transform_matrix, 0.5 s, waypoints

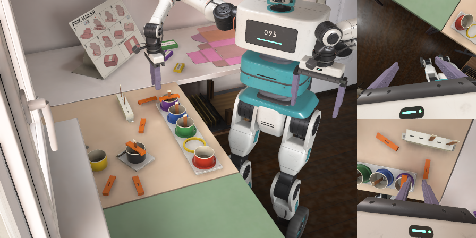R 249 -475 109, 0 1 -100, -56 -83 0, 38. L 358 257 298, 0 0 -100, 0 -100 0, 128. Base. Camera 1559 535 1079, -67 -46 -58, -55 84 -3
right matrix: 0.826 -0.564 -0.001 0.249 -0.564 -0.826 0.007 -0.475 -0.004 -0.005 -1.000 0.109; gripper: 0.038
left matrix: 1.000 0.001 0.001 0.358 0.001 -1.000 0.000 0.257 0.001 0.000 -1.000 0.298; gripper: 0.128
base: 0.000 0.000 0.000

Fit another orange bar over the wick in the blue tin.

right matrix: 0.855 -0.519 0.002 0.253 -0.519 -0.855 0.002 -0.529 0.000 -0.003 -1.000 0.040
